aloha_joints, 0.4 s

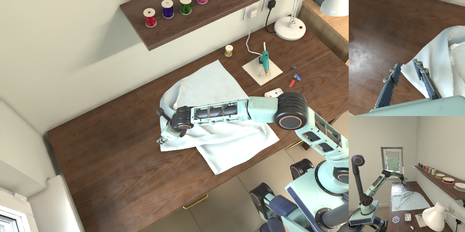R joints -39 45 13 73 -21 41 23, 538 498 89, 33 23 -92, 59 -81 1, 44. Torso joints 219. Camera 7 666 1285, 44 -19 -88, -49 -87 -5
[-0.674, 0.785, 0.225, 1.277, -0.367, 0.715, 0.399, 0.32, 0.219]

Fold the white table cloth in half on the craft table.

[-0.593, 0.841, 0.352, 1.192, -0.343, 0.815, 0.118, 0.34, 0.219]
